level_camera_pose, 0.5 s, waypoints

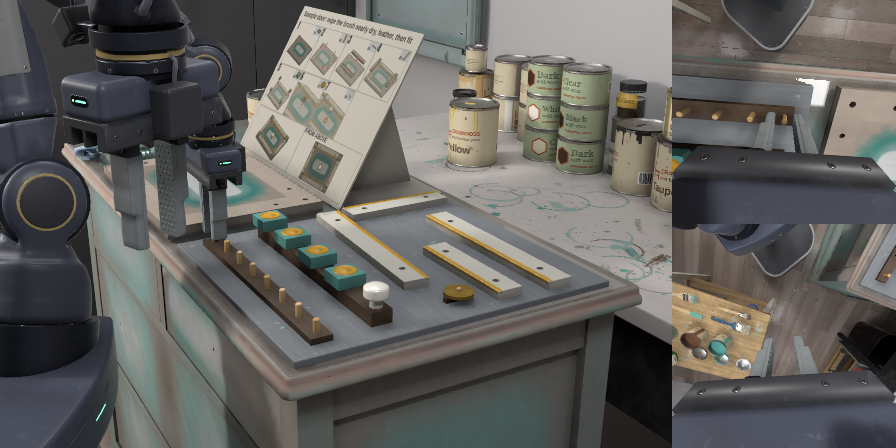R -141 243 657, 0 100 0, 62 0 78, 26. L -173 442 1189, 0 100 0, -46 0 89, 24. Base. Camera 480, 0 35 94, 100 1 0
R465561414500600500562500578026 L457610547500600500454500589024 B500500500

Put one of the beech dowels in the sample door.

R465561414499600500562500578026 L457610547500600500454500589000
